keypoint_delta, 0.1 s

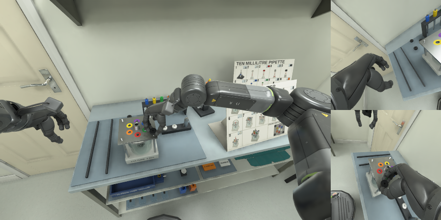R -42 396 309, -13 97 -22, -84 0 54, 19, tips 15 30 124, 24 65 125, 6 64 125, -10 43 56, -22 42 51. L -335 347 259, 0 100 0, 30 0 -95, 40, tips 15 -19 125, 24 -74 126, 6 -75 126, -10 -40 66, -21 -39 59. Base. Head -13 41. Camera 1403, 1 68 73, 100 -1 0

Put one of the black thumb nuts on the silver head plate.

R501501499487500508512500492t501510498i499494498m500496499r500500500l501500500 L500500500501500495498500504t500500500i500500500m500500500r500500500l500500500 B500500500 E501500
